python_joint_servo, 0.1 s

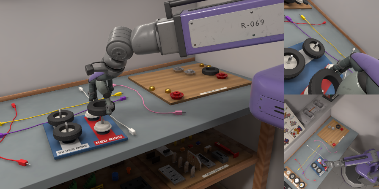R joints -43 80 24 -29 -54 53, 525 357 102, 0 0 -100, 100 4 0, 77, tips 15 2 122, 24 94 122, 6 93 123, -9 30 74, -18 31 67. Torso joints 714. Base. Camera -196 693 447, 77 -52 -37, -57 -82 -3
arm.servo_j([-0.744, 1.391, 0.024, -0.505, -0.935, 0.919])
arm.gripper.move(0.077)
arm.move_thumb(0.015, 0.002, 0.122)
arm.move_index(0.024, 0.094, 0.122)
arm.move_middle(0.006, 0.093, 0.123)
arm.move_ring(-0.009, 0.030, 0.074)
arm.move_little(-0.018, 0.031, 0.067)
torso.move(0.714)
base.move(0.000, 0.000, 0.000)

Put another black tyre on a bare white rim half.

arm.servo_j([-0.744, 1.373, 0.025, -0.511, -0.920, 0.929])
arm.gripper.move(0.061)
arm.move_thumb(0.016, 0.023, 0.122)
arm.move_index(0.023, 0.084, 0.124)
arm.move_middle(0.006, 0.084, 0.123)
arm.move_ring(-0.009, 0.029, 0.070)
arm.move_little(-0.016, 0.031, 0.063)
